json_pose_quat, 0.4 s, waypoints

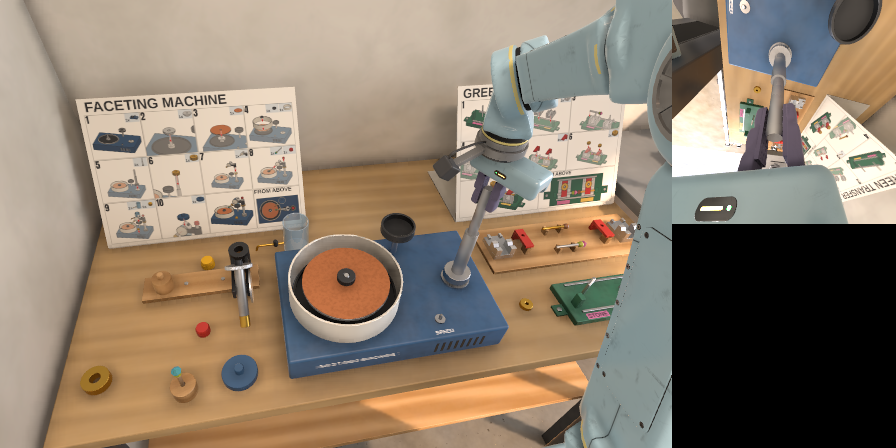R 11 -407 263, -1 0 -100, 47 -88 0, 15. Base. Camera 344 29 690, -16 -69 -71, -98 19 4
{"arm": {"position": [0.011, -0.407, 0.263], "rotation": [0.001, 0.970, 0.245, -0.003], "gripper": 0.015}, "base": [0.000, 0.000, 0.000]}

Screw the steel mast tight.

{"arm": {"position": [0.007, -0.406, 0.263], "rotation": [0.003, 0.982, -0.190, 0.000], "gripper": 0.008}}
